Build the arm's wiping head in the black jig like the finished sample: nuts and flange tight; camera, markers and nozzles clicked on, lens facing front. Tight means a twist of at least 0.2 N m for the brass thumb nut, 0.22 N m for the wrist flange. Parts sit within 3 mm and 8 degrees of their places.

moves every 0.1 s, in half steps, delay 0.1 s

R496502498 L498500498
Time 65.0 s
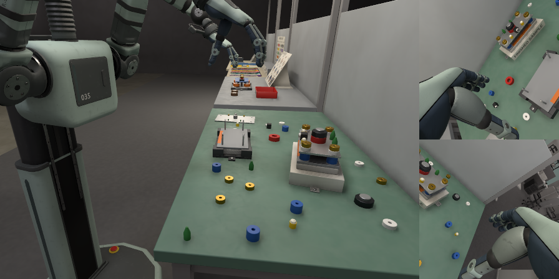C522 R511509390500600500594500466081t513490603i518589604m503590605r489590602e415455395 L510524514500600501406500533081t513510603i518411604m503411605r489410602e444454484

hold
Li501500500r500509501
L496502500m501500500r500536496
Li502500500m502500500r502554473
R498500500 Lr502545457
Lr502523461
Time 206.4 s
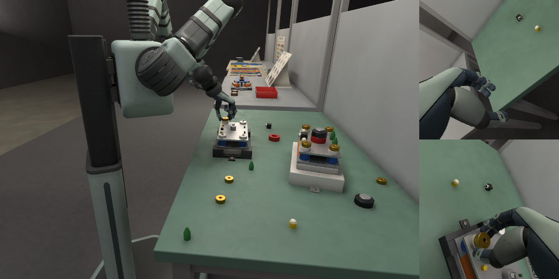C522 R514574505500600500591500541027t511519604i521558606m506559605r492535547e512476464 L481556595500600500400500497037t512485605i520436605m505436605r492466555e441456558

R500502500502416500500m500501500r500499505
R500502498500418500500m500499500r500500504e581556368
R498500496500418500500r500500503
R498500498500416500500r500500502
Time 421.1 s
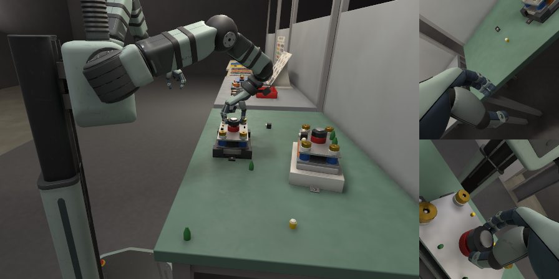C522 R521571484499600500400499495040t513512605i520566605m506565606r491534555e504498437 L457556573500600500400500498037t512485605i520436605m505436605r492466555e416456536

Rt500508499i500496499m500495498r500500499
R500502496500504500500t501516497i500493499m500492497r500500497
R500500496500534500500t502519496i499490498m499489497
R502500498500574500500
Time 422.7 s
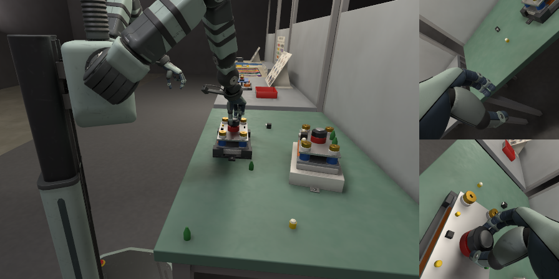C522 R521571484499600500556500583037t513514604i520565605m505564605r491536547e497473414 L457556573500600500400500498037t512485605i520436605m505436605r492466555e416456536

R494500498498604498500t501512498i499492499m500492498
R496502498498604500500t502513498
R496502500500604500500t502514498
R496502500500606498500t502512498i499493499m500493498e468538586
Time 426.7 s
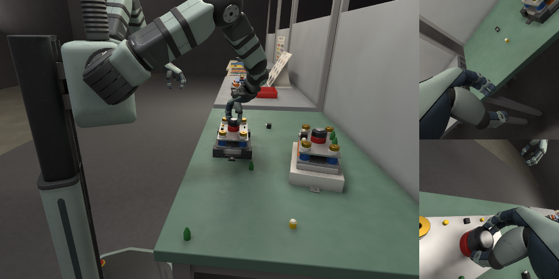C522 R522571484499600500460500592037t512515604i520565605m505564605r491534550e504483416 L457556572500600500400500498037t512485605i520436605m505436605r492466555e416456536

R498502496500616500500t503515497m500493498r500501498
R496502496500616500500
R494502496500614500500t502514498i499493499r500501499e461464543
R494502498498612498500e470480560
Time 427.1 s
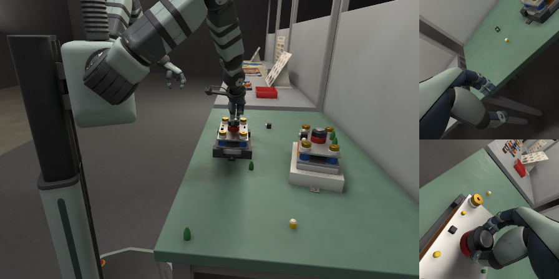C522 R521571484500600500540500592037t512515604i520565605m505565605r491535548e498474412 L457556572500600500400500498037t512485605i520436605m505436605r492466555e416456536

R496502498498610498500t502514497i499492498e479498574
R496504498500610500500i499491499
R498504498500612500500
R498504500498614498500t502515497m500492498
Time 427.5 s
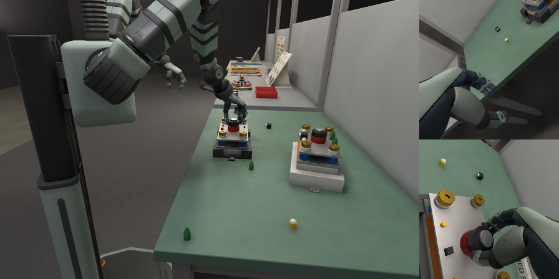C522 R521571484500600501593500536037t513515604i520565605m505565605r491536547e493472427 L457556573500600500400500498037t512485605i520436605m505436605r492466555e416456536

R498504500498616498500t501508499i500496499m500496499
R498504500500616498500t500501500i500501500m500501500e472556590
R498504500500592500500t500501500
R498504498500548500500t501500500i500502500m500501500e498534530
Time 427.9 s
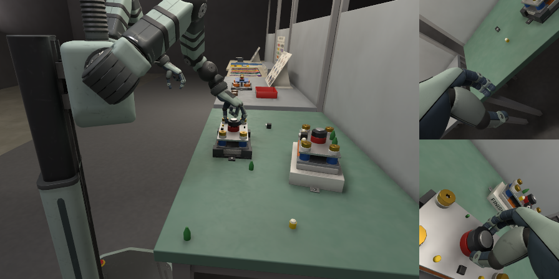C522 R521571484501600500590499457039t512514604i520566605m505565605r491536547e484479448 L457556573500600500400500498037t512485605i520436605m505436605r492466555e416456536

R498504496500490500500m500501500
R498502496500432500500t500499500i500502500m500501500
R498500494500396500500t500495500i500505500m500505500
R498500494500386502500t499493500r500499504
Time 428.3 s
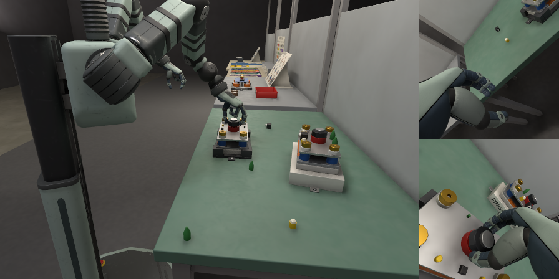C522 R521572484501600500597499476042t513513605i520568605m505567605r491536547e485480447 L457556573500600500400500498037t512485605i520436605m505436605r492466555e416456536

R500500496502386502500t500495500i500502500r500498505
R500498498502388502500r500498506
R500498498502390500500r500499505e531484400
R502500498502390500500e518488421
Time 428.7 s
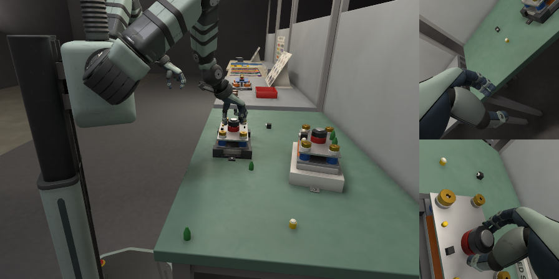C522 R521571484500600500585500553051t513507605i520571605m505571605r491534553e493473427 L457556572500600500400500498037t512485605i520436605m505436605r492466555e416456536

R500500498502388500500
R502500500502386502500
R504502498502384502500
R506502498502382502500
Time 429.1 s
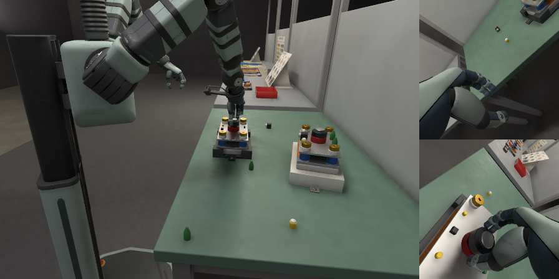C522 R521571484500600500521500598051t513507605i520571605m505571605r491534555e499474412 L457556573500600500400500497037t512485605i520436605m505436605r492466555e416456536

R502502500502384500500
R500500500500384500500
R498500500500384500500
R498500500500384500500
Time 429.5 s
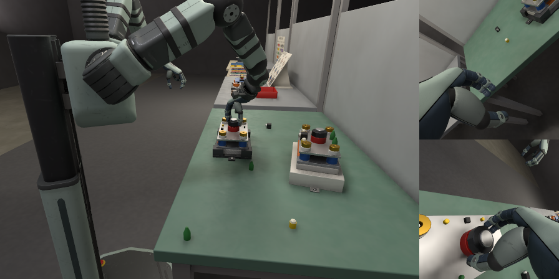C522 R522571484500600500441500581051t513507605i520571605m505571605r491534555e504483416 L457556572500600500400500498037t512485605i520436605m505436605r492466555e416456536

R498502498500386502500t500503500i500497500m500498500
R498504498500386502500t500505500i500495500m500495500
R498502498500402500500t500505500i500495500
R498502496498444500500t500505500i500495500m500495500
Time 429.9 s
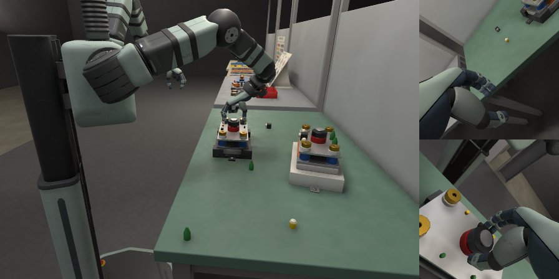C522 R522571485499600501401499512045t513510605i520568605m505568605r491534555e505495432 L457556573500600500400500498037t512485605i520436605m505436605r492466555e416456536

R498500494t500504500i499500500m500496500
Rt500501500i500499500m500500501
Rt500504500i500497500m500499500
Rt501512498i500493499m500495499r500500498
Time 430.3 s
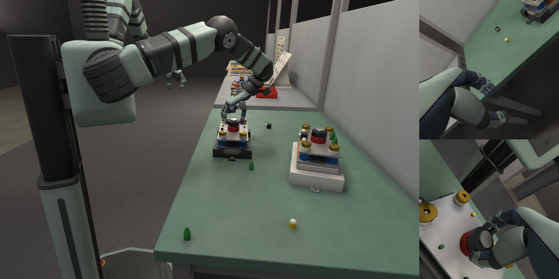C522 R522571484499600500400499496041t513513605i520567605m505566606r491534555e504498437 L457556572500600500400500498037t512485605i520436605m505436605r492466555e416456536

R498502498500504500500t501519496i499490498m500491497
R498502498500538498500m500490497r500500497
R498502498502582498500t501519495i499488498m500489497
R500500498502608500500m500489498r500500498
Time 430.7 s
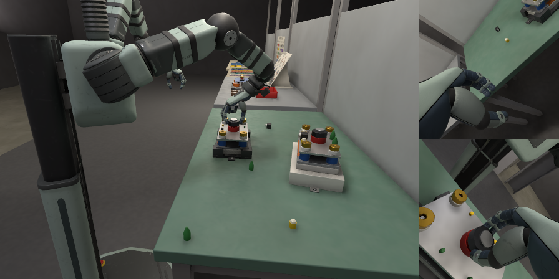C522 R522571484500600499401500515037t513516604i520565605m505565605r491534553e505497435 L457556573500600500400500498037t512485605i520436605m505436605r492466555e416456536

R500500498500614500500r500500498e504448416
R500500498500614500500t501519496i498490499r500500498
R498500498500616498500
R498502496500616498500t501517497i498491499m499492498r500501498
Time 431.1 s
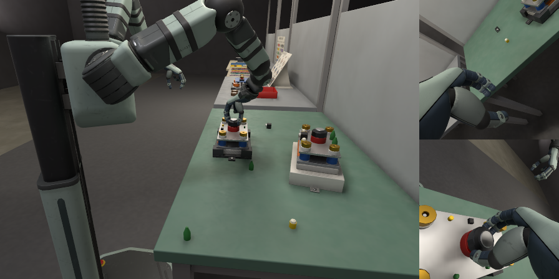C522 R521571484499600500443500582037t513515604i521564605m505565605r491534550e505486419 L457556572500600500400500498037t512485605i520436605m505436605r492466555e416456536

R498502496500614498500t501515497i499493499m500493498r500501498
R498502496500616500500t501512498i499494499m500494499
R498500498500616500500t502511498i499495499m500494499r500501498
R498500498500612498500t502510498m500494499
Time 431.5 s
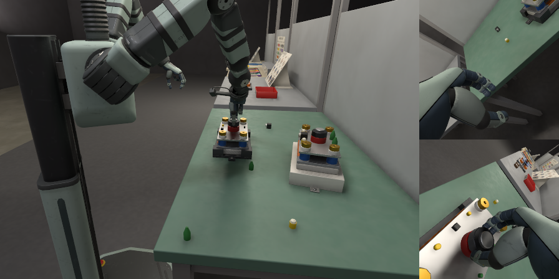C522 R521571484499600500523500597037t512515604i520565605m505565605r491535548e501477410 L457556573500600500400500498037t512485605i520436605m505436605r492466555e416456536

R496502498500610498500t502511498i499494499r500501499e468480564
R496502498500610498500t502512498i499493499m500493498e477500576
R498504498498610498500t502515497i499491499m500491498r500501500
R498504498498612500500t502516497
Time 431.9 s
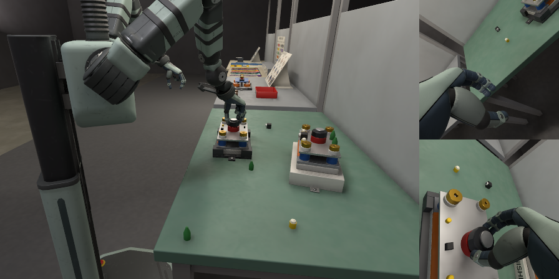C522 R521571484500600501585500552037t513515604i520565605m505565605r491536547e495472422 L457556573500600500400500498037t512485605i520436605m505436605r492466555e416456536

R498504500498614498500t501515497
R498504500500616498500t500507499i499496499m500496499e463542599
R498504500500616498500t499500500i500501500m500501500
R498504498500588500500t500499500r500499500e490552559
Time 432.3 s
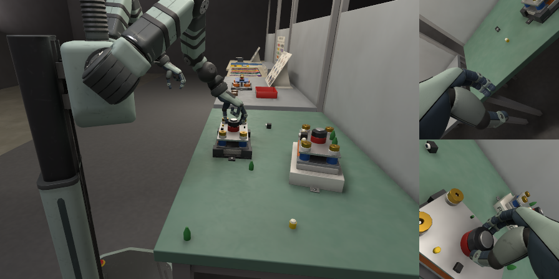C522 R521571484501600500596499474038t513515604i520565605m505565605r491536547e486477444 L456556573500600500400500498037t512485605i520436605m505436605r492466555e416456536

R496504498500542500500i500501500m500501500
R498504496500482500500t501499500i500501500m500501500
R498502496500428500500t501498500i500502500m500501500
R498500496502394502500t500494500i500505500m500505500r500500501
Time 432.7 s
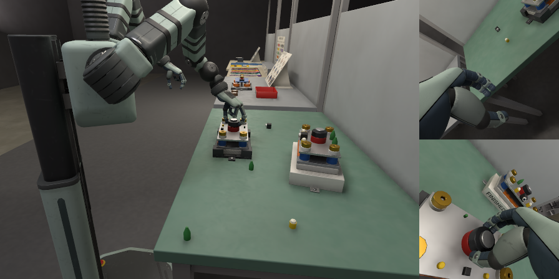C522 R521572484501600499591499459041t513513604i521567605m505567605r491536547e485482450 L457556573500600500400500498037t512485605i520436605m505436605r492466555e416456536

R498498494502384502500m500504500r500499504
R500498496502386502500
R502500498502388500500i499501500r500499505
R502500498502390500500r500499505e529486402
